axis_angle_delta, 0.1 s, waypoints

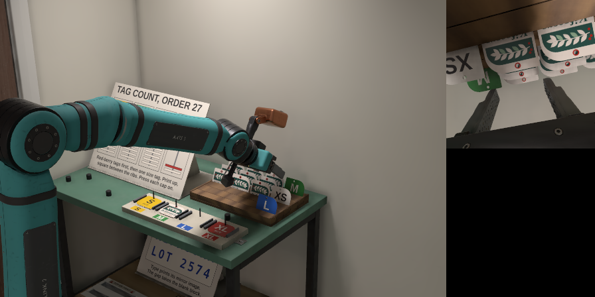R 788 84 82, 76 14 -63, -18 98 0, 67. Camera -355 -1072 786, 60 71 -37, 76 -65 -2

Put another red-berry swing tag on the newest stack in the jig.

position: 0.0 0.0 -1.5; rotation: -0.01 1.00 -0.01 0.7
